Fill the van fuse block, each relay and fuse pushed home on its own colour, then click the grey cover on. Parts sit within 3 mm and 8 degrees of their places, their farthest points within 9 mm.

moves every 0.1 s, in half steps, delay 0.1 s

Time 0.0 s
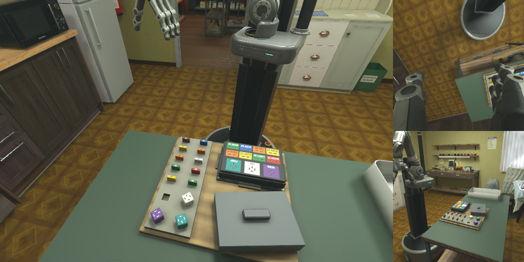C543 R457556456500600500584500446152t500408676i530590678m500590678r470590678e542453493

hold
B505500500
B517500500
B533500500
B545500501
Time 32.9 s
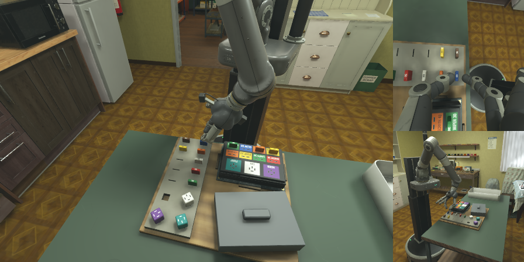C543 R506625379456587520525491596015t500480676i530625657m500518678r470622659e504482409

R502534499
R500520500
R501508502
hold
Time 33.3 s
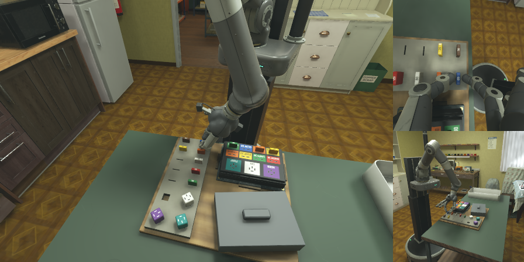C543 R506632379456588520525490596015t500480676i530625657m500518678r470622659e502488405

hold
hold
Rt500505500m500496500r500502498
R500500500500502500500
hold
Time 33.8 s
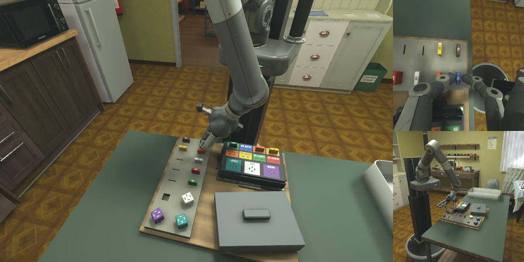C543 R506633379456588520525491596015t500480676i530625657m500518678r470622659e502488405

Rt500505500m500496500r500503497
Rt500505500m500496500
R500496500t500507497i500497502m500489496r500502498
R500472500t500514493i500493506m500477489r500499501
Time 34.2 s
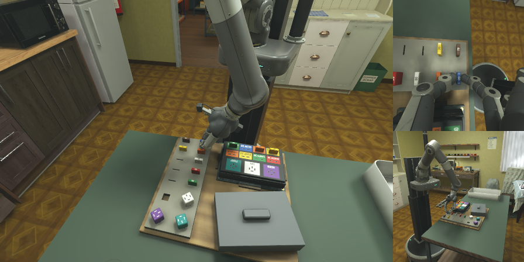C543 R506633379457588520526491596006t500485676i530625657m500514678r470621660e502488405

R503446500t500521488i500493506m500467481r500495504
R516428497t500520489i500492506m500469482r500493506e519450539
R532422489t500521490i500492506m500468483r500492506e527452535
R559442477i500492506m500468483r500493505e535470507
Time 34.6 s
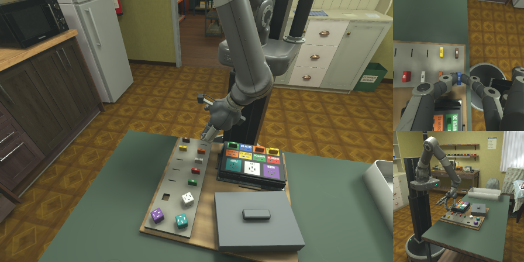C543 R507625379457588520526491596002t500487675i530619662m500513677r470618663e505480411

R584466469i500492505r500495504e538494477
R596484465i500492505e536510459
R596494465i500492505e536518452
R588500468i500492505e536522452
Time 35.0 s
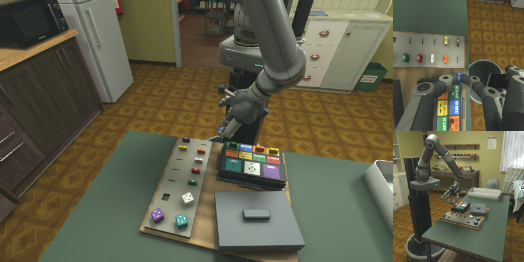C543 R524613373456588520526491596002t500487675i530607670m500513677r470608670e513477408

R578506472i500492504r500499500e531524456
R559518480500498500500e521528459
R537526488r500498501e513528466
R516528494i500496502r500494503
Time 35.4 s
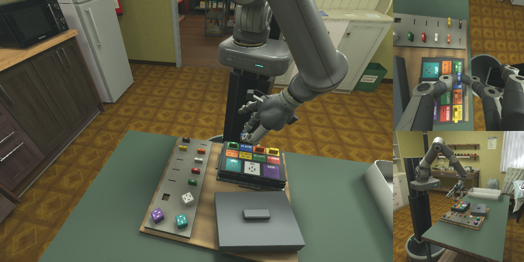C543 R541615367456587520526491596002t500487675i530598675m500513677r470607671e520483398

R504526499
R500516500
R499506498r500495503
Rr500495502
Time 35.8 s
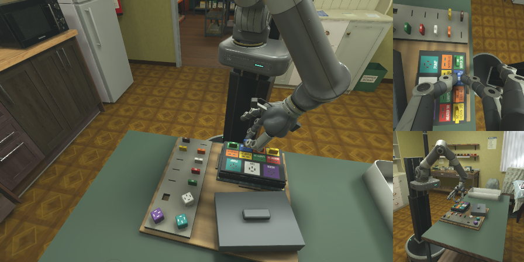C543 R543620366456587520525491596002t500487675i530595676m500513677r470602673e521487394

hold
hold
R498504501r500497501
R498508501
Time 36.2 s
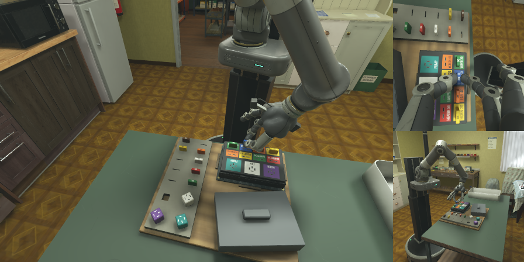C543 R543620366456588520525491596002t500487675i530594677m500513677r470597675e521487394

R500510500
R500512500
R500514500
R500514500
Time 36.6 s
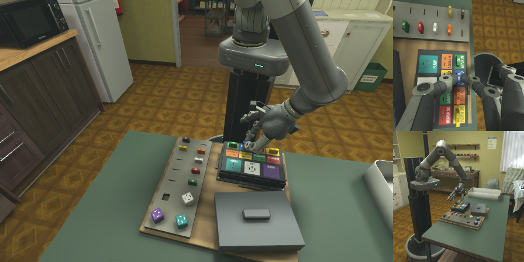C543 R543623366456588520526491596002t500487675i530594677m500513677r470594676e521488392

R500510500
hold
hold
R500510500
R500520500
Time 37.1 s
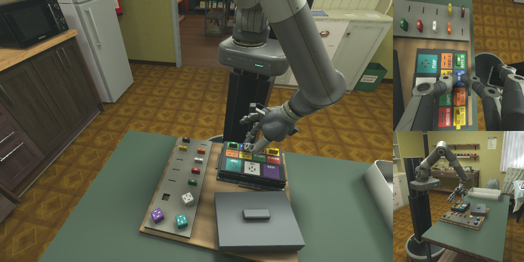C543 R543624366456588520526491596002t500487675i530594677m500513677r470594676e521490391

R500524500
R500522500
R500524500
R498520501
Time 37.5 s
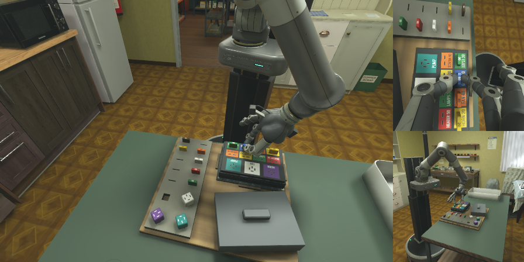C543 R543626365456587520526491596002t500488674i530594677m500513677r470594676e521491390

R500508503
R500496503
R500496503
hold
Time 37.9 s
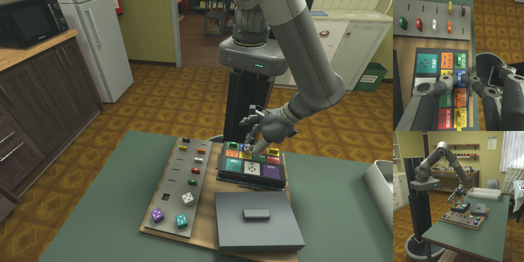C543 R543625365456588520525491596002t500488675i530594677m500513677r470594676e521490391

R500496500
hold
R500500500
hold
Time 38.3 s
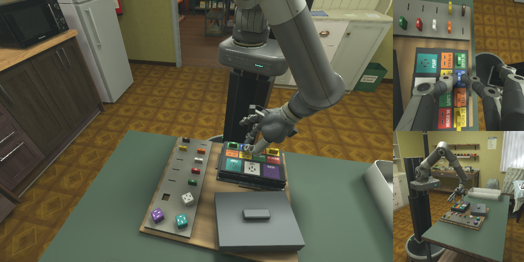C543 R543625366456588520525491596002t500487675i530594677m500513677r470594676e521490391

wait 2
Rt500518491m500472486
Rt500508497m500488495
Rt500499500m500501500
Rt500498500m500502500
Rt500497500m500502500
Rt500497500m500503500
